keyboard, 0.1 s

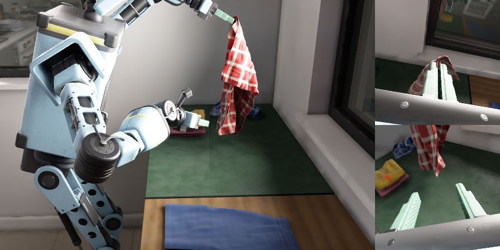R 35 523 1312, 54 42 73, 80 0 -60, 60. L 155 207 1509, 87 50 2, 2 0 -100, 3. Base. Camera 1533, 0 38 93, 100 0 0

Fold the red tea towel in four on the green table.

R> f1 w1 e1 L> d1 q2 x3
